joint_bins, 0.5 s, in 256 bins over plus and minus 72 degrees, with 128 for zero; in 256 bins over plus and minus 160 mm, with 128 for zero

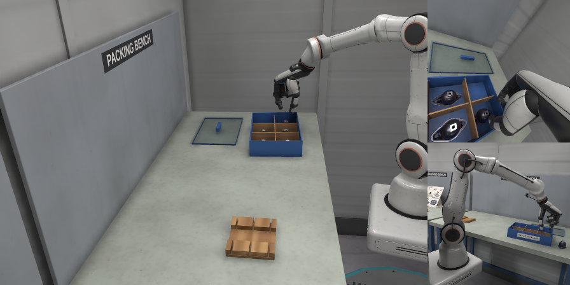R joints 37 3 107 -4 38 -19, 548 -328 105, 1 0 -100, 85 -53 1, 25, tips 21 34 177, 22 97 177, 9 63 94, -14 60 81, -32 59 75. Torso joints 375. Base. Camera 218 1177 655, 37 -83 -42, -92 -38 -6

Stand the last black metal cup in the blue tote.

137 148 107 123 129 135 53 128 127 128 128 129 128 128 127 132 128 125 133 129 127 133 128 128 128 128
